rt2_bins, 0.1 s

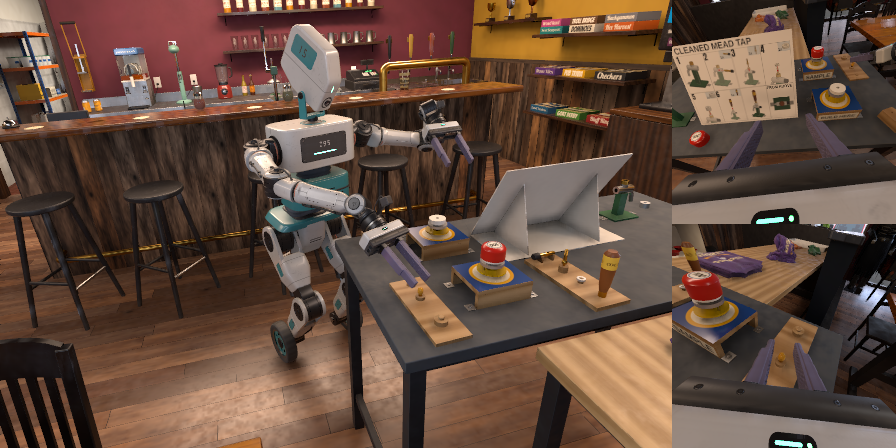R 855 -177 67, 86 7 -50, 8 -100 0, 35. L 546 302 211, 79 -21 -58, -26 -97 0, 80. Base. Camera 1492 -801 618, -78 48 -41, 55 84 -6

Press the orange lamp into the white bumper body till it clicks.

0 128 128 128 128 128 128 184 128 128 128 128 128 128 95 128 128 128
